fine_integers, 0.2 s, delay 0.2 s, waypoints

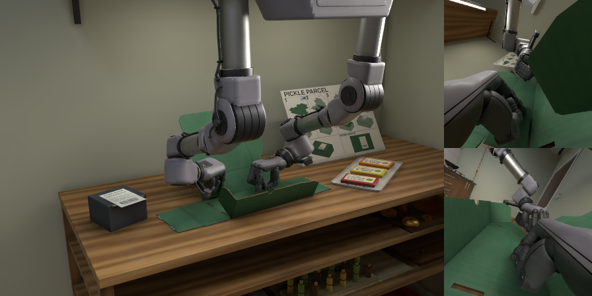R 295 -41 11, -9 50 -86, 16 86 48, 0, tips 21 44 80, 21 50 125, 5 44 74, -11 40 66, -27 37 60. L 352 64 37, 42 -42 -81, -14 84 -52, 0, tips 21 -44 80, 20 -47 124, 5 -43 74, -11 -40 66, -27 -37 60. Base. Camera -748 745 525, 81 -52 -27, -54 -84 -3
29453,-4075,1069,-1995,-29036,-7614,0,2081,4448,8000,2065,5005,12540,500,4352,7429,-1128,3977,6602,-2696,3722,5979,35192,6381,3712,-3521,26488,-6996,0,2109,-4388,8027,2038,-4695,12449,500,-4335,7422,-1128,-3980,6610,-2693,-3712,6000,0,0,0

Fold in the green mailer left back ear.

29368,-3741,306,-2049,-29125,-7482,0,2080,4459,7982,2058,5319,12612,500,4351,7419,-1124,3977,6593,-2688,3724,5971,31153,5908,3635,-2419,27512,-7443,0,2109,-4397,7991,2038,-4895,12549,500,-4385,7386,-1111,-3982,6601,-2686,-3728,6030,6,23,-6
